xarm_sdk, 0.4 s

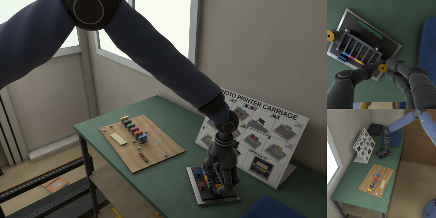R -186 -1039 71, -1 1 -100, -98 -17 1, 20, tips 0 -22 177, 15 22 178, -15 21 179. Base. Camera -692 -567 736, 79 -39 -47, -45 -89 -1
arm.set_servo_cartesian([-185.7, -1039.2, 71.4, 179.6, 0.4, -79.9])
arm.set_gripper_position(114)
arm.move_thumb(0.0, -21.7, 176.8)
arm.move_index(15.2, 21.6, 178.4)
arm.move_middle(-15.2, 20.9, 178.6)
base.move(0.0, 0.0, 0.0)

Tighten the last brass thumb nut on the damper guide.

arm.set_servo_cartesian([-186.0, -1042.0, 72.5, 179.5, -0.2, -114.2])
arm.set_gripper_position(1)
arm.move_thumb(0.0, -13.7, 175.1)
arm.move_index(15.2, 15.2, 177.4)
arm.move_middle(-15.2, 13.1, 177.2)
base.move(-0.1, 0.0, 0.0)
